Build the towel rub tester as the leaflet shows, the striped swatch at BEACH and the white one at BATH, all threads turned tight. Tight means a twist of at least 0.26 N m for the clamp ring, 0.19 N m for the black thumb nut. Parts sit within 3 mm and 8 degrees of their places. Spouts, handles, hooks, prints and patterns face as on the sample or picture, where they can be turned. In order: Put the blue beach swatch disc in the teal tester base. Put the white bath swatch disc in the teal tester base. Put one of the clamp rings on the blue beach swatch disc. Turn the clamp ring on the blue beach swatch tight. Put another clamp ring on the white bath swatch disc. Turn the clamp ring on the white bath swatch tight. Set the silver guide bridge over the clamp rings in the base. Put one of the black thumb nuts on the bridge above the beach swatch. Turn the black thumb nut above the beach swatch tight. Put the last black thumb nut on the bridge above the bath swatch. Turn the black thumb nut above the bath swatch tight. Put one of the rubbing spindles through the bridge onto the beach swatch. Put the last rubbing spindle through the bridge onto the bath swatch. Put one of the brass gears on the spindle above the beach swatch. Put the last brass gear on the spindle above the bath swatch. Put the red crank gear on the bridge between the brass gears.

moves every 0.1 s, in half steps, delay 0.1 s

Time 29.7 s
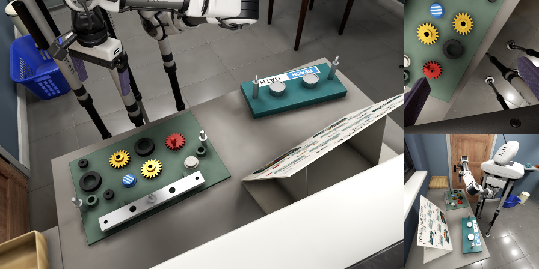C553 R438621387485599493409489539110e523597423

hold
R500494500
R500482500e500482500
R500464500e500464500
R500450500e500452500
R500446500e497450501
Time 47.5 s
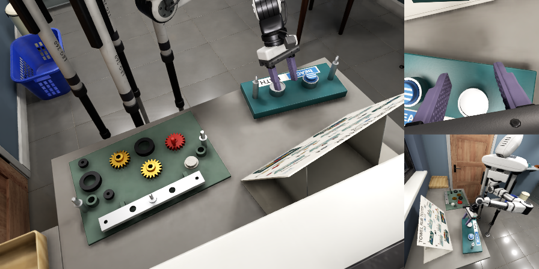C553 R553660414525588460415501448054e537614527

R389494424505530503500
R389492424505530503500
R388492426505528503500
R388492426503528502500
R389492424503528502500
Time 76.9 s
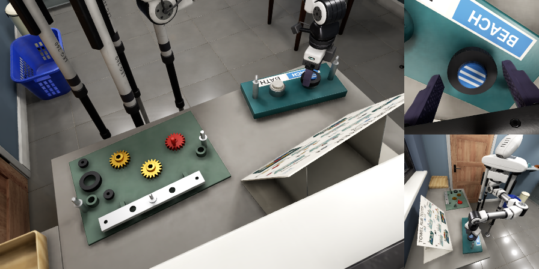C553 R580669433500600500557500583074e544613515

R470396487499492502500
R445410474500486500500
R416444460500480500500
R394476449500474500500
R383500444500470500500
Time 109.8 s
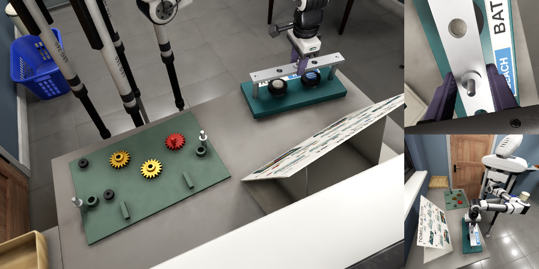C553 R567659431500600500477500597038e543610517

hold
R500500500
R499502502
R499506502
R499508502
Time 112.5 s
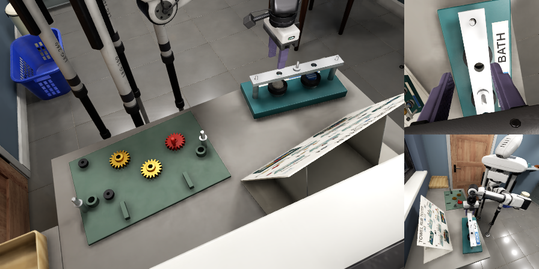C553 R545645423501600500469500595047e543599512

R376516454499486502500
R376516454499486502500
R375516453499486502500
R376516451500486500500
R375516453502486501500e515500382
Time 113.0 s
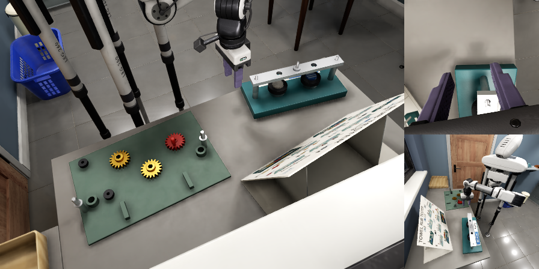C553 R513649412501600500457501590047e546592495

R375516453499486502500e508506375
R376518454499486502500e497504370
R375516456499486502500e486506362
R374516455499486502500e472502357
R376516454499486502500e459508355
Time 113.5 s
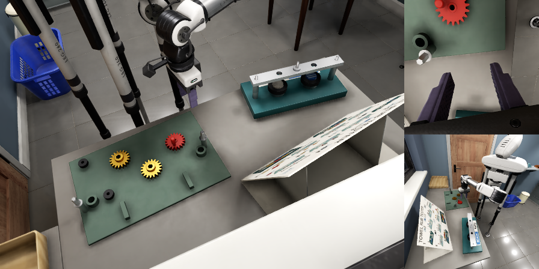C553 R481653400501600500446500584047e546591462

R376516454500486500500e447518355
R375516456500488500500
R376516454499488502500
R376514454497486501500
R376516454499486502500
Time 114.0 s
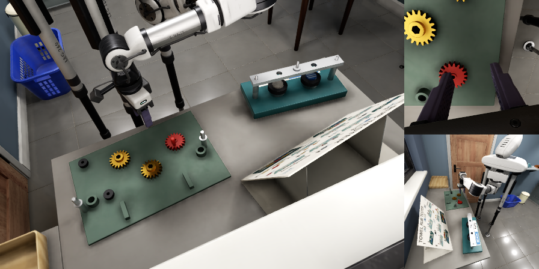C553 R449658388500600500437500577047e530592426

R378516455499488502500
R378518455499488502500
R380522456498488499500
R390530459498488499500
R406538464497488501500
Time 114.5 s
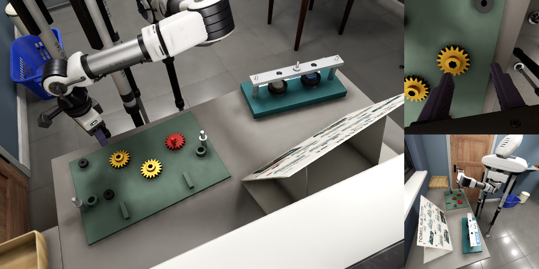C553 R417662377501600501428500569047e502592402

R433536474499490502500
R459530482499494502500
R482516490
R495506497
hold
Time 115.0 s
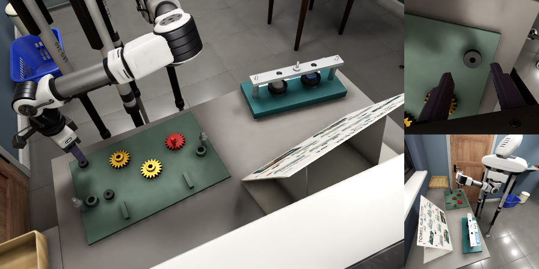C553 R401670371501600500423500564047e486597394

R501500498
R501502498
R500514500
R499530502
R499546502
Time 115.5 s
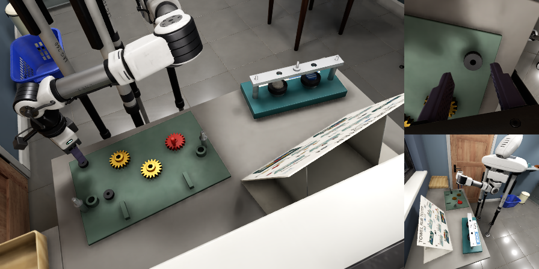C553 R401672371500600500423500564047e487597394

R499552502
R499546502
R502534501
R500518500
R500506500
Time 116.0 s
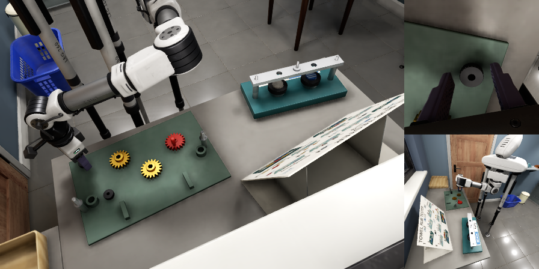C553 R401683372500600500423500564047e486603392

hold
R501500498500498500460
R500500500500500500460
R500500500500500500460
hold
R500500500500500500466
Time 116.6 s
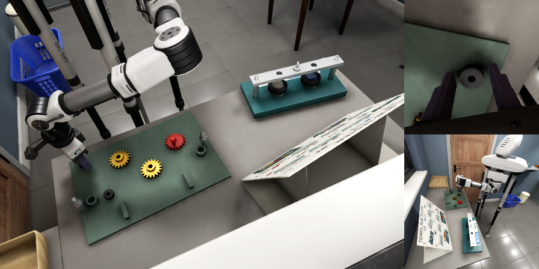C553 R401683372500600500423500564034e486603392

hold
hold
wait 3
R500478500
R503456502500498500500
R518442505500488500500
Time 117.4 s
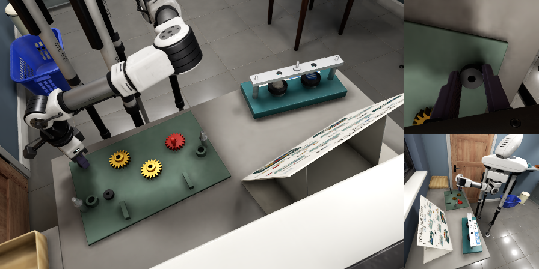C553 R401680372500600500423500564027e486603392

R540442513500476500500
R570454521500456500500
R596470530500440500500
R614480535500430500500e609492557
R624482539502426501500e615504569
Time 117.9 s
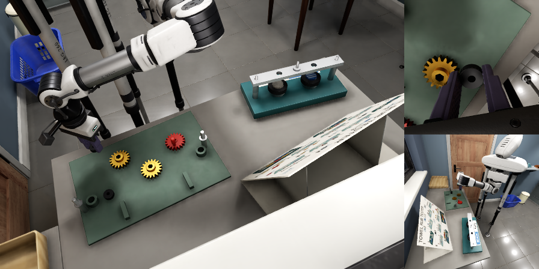C553 R417669377500600499406500533027e499593400

R627482538502424501500e610496583
R627480538501422498500e608506591
R625480540501422498500e601508601
R628482539503424499500e591494615
R628480539501424498500e578482626
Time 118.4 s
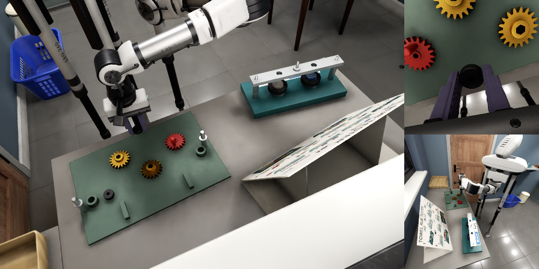C553 R450664387500600499406499465027e528594422

R628480539500424500500
R628480539500424500500e561510634
R628480539503426499500e552524630
R625480540503426499500e536514631
R625480540501426498500e519498632
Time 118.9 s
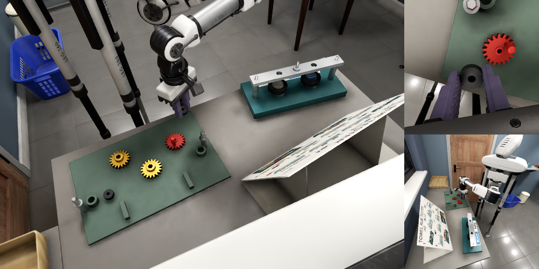C553 R483659397499600500449500414027e546594457

R628480539500426500500
R628480539500428500500
R628480539501428498500
R625480540501428498500
R625482540501430498500
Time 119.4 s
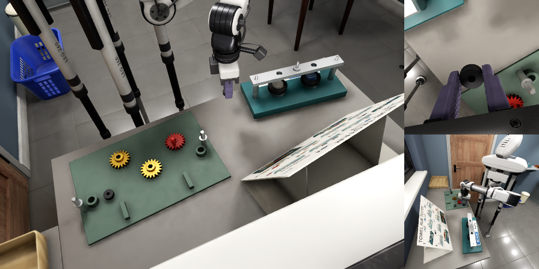C553 R515653407500600500514500401027e547592490

R627482541500432500500
R627480541500432500500e482494555
R625480540501432498500e485494543
R625480540501432498500
R625480540501434498500
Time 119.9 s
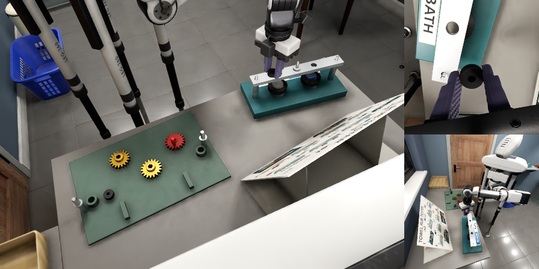C553 R548648418499600500569500428027e542590506

R625480540501434498500
R625482540501434498500
R625486540499432497500
R622492538499430497500
R610506534501430498500
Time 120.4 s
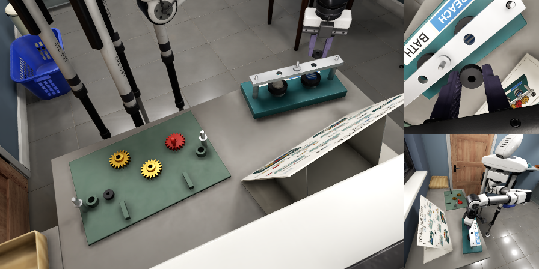C553 R581644428500600500598500481027e540588509

R593522527501434498500
R565528518501450498500
R539526510500466500500
R518516502500482500500
hold
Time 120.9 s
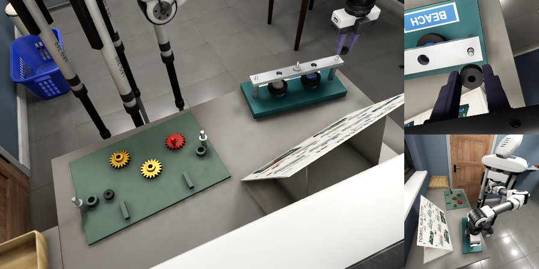C553 R599649434499600500596501527027e543590504

hold
hold
R497508512500492500500
R493516524500486500500
R494520523500488500500e495512525
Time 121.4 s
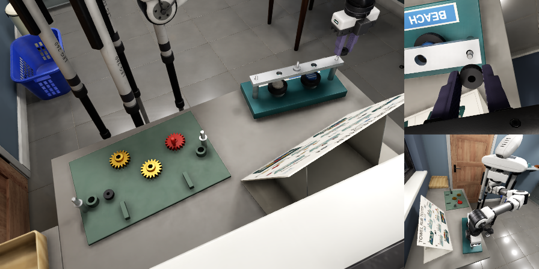C553 R599650435500600500595500532027e543590504

R497522512500492500500
R498522503
R499518502
R500516500
R500516500500506500500
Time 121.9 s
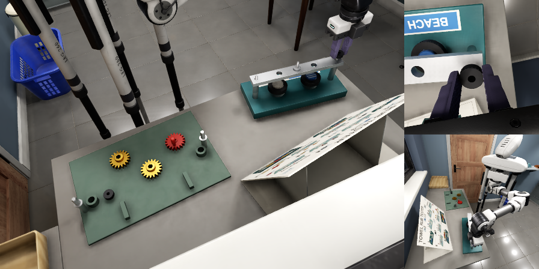C553 R598655438500600500593500536027e542593508

R500512500500530500500
R500504500500560500500
R500504500500590500500
R501506498500612500500
R501506498500622500500
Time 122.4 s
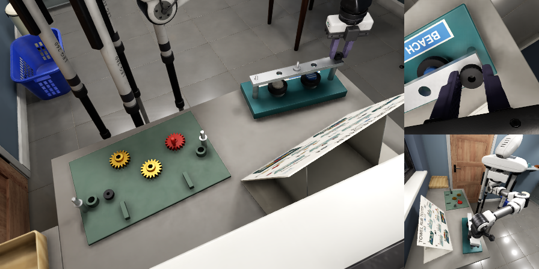C553 R598656438500600500599500489027e543595508

R501506498500624500500
R501506498500626500500
R499506497500626500500
R499506497499626502500
R499506497499624502500
